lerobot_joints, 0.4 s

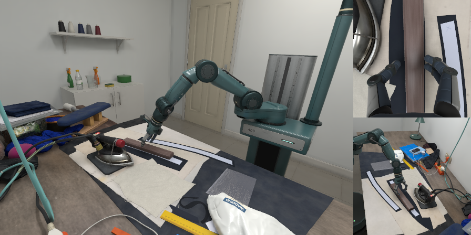R joints 34 10 51 91 143 -19 -26, 476 -433 48, 15 -41 -90, -96 -27 -3, 46, tips 0 -30 122, 10 30 123, -10 31 123. Torso joints 634. Camera 967 199 485, -70 -62 -36, -67 74 3
{"j1.pos": 34.4, "j2.pos": 9.7, "j3.pos": 50.7, "j4.pos": 90.6, "j5.pos": 142.6, "j6.pos": -18.8, "j7.pos": -26.1, "grip.pos": 43, "thumb_x.pos": 0.0, "thumb_y.pos": -29.9, "thumb_z.pos": 121.7, "index_x.pos": 9.7, "index_y.pos": 29.6, "index_z.pos": 122.9, "middle_x.pos": -9.7, "middle_y.pos": 30.7, "middle_z.pos": 123.0, "t1.pos": 633.5}

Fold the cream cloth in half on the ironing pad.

{"j1.pos": 7.1, "j2.pos": 32.8, "j3.pos": 46.5, "j4.pos": 99.6, "j5.pos": 93.2, "j6.pos": -16.7, "j7.pos": 19.0, "grip.pos": 34, "thumb_x.pos": 0.0, "thumb_y.pos": -23.6, "thumb_z.pos": 121.8, "index_x.pos": 9.7, "index_y.pos": 23.0, "index_z.pos": 123.0, "middle_x.pos": -9.7, "middle_y.pos": 23.4, "middle_z.pos": 123.1, "t1.pos": 633.4}
